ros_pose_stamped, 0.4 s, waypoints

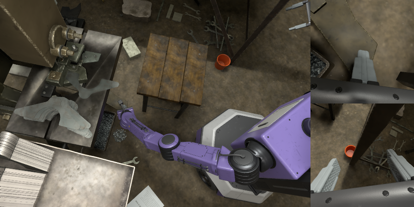R 448 -522 513, 47 53 -70, 88 -32 35, 94. L 629 414 81, 59 -20 -78, -32 -95 -1, 0. Camera 260 554 1339, 21 -24 -95, -56 -82 8
right_pose: {position: {x: 0.4476, y: -0.5223, z: 0.5126}, orientation: {x: -0.717, y: -0.580, z: -0.381, w: 0.063}}
right_gripper: {position: 0.0940}
left_pose: {position: {x: 0.6294, y: 0.4144, z: 0.0809}, orientation: {x: 0.932, y: -0.156, z: 0.325, w: 0.050}}
left_gripper: {position: 0.0000}

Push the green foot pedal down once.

right_pose: {position: {x: 0.4493, y: -0.5211, z: 0.5089}, orientation: {x: -0.718, y: -0.580, z: -0.379, w: 0.065}}
left_pose: {position: {x: 0.6250, y: 0.4100, z: 0.0629}, orientation: {x: 0.933, y: -0.157, z: 0.318, w: 0.054}}
